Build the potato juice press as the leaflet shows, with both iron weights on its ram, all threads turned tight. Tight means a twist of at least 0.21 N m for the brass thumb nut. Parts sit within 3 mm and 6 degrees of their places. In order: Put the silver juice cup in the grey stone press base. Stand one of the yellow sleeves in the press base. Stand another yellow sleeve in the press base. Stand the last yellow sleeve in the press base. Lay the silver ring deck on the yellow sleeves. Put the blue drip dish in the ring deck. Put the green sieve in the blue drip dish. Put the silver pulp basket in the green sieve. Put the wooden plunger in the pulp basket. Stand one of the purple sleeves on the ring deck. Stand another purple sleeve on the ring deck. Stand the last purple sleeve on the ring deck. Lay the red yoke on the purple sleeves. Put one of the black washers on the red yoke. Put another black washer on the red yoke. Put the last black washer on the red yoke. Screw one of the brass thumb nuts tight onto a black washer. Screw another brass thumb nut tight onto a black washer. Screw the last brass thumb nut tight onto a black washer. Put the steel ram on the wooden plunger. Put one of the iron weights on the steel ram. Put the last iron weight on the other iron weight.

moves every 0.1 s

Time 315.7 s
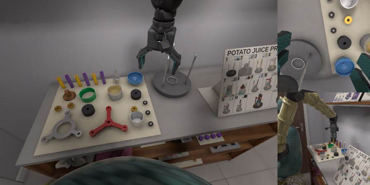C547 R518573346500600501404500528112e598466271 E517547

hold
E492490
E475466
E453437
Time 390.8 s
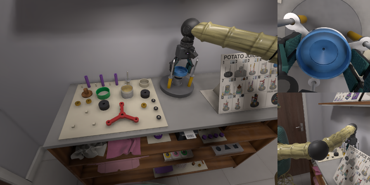C541 R561600410500600500401500486095e644548323 E497541

hold
R499499499
hold
hold
hold
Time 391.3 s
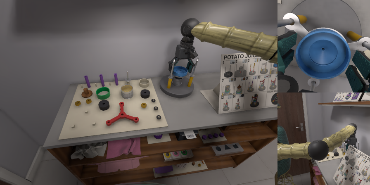C541 R561600409500600500401500486099e644548323 E497541

R499485500
R499469500
R499456499e495484499
R499453499e494485500
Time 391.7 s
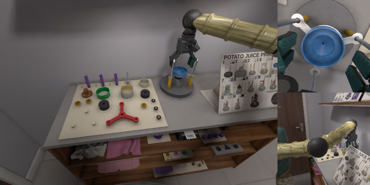C541 R561588409500600500401500486099e643544322 E497541

R500456500e493483500
R497463500e493485501
R487473498e490488504
R475483495e486489508
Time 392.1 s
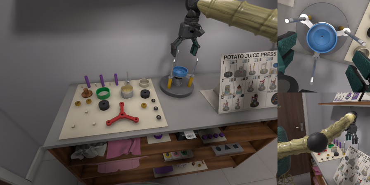C541 R559572409499600501401500486099e640537323 E497541

R461491493e481490512
R451496491e477491516
R447499490e474492518
R446500490500500500497e473491517
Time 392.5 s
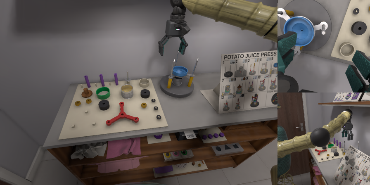C541 R540570406500600500401500486099e630533329 E497541

R447502490e471492517
R447505490e470493517
R448509490e470496517
R449513490e470498517
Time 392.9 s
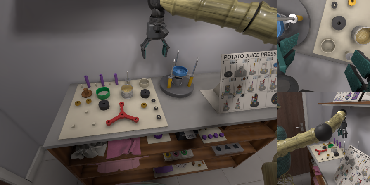C541 R517572401500600500401500487096e617530337 E497541

R449517490e470501517
R450519490e468502517
R451521490e467503517
R451522491500500500497e466504516
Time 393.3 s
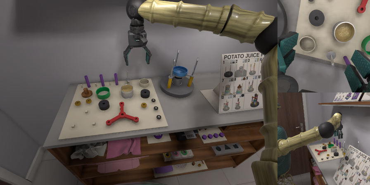C541 R495580397500600500401500487096e603530344 E497541

R452522491e465504515
R452523491e465506514
R452522491e464508514
R452522491e462508513
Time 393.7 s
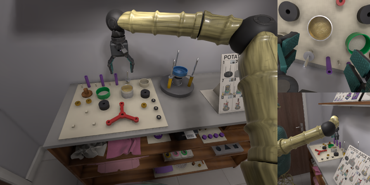C541 R474590393501600500401501487093e586533351 E497541

R452522491e462508511
R452523491e461509510
R455526492e463511509
R460530492e466513508
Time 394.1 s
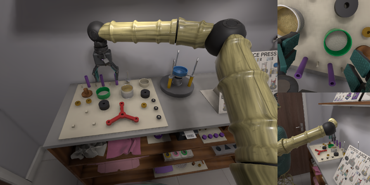C541 R454600389501600500401501486093e569537355 E497541

R472529495e477513506
R485525497e488513505
R495515499500501501500
hold
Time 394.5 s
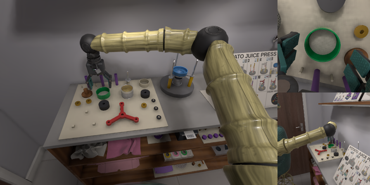C541 R446611387500600500401500487093e561542357 E497541

hold
hold
R501507500
R502515500
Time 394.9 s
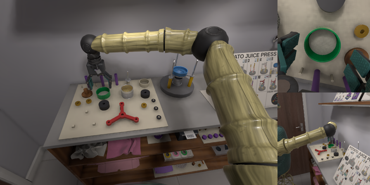C541 R446612387500600500401500487093e562542357 E497541

R502519500
R501518500e501509502
R500516500e501510502
R500512500e501508502
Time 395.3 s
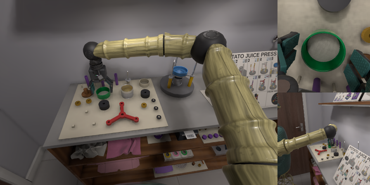C541 R446620387500600500401500487093e562545358 E497541

R500506500
hold
hold
R500500500500500500474
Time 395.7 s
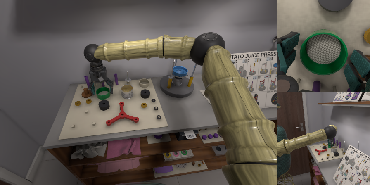C541 R446622387500600500401500487093e562547358 E497541

hold
hold
hold
hold
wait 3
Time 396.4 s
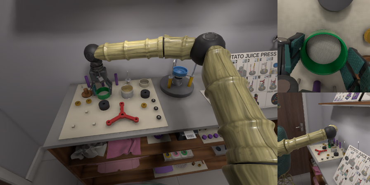C541 R446622388500600500401500487078e562547358 E497541

R500486500
R502472501e503486496
R511464504e511484495
R521465507e519485494
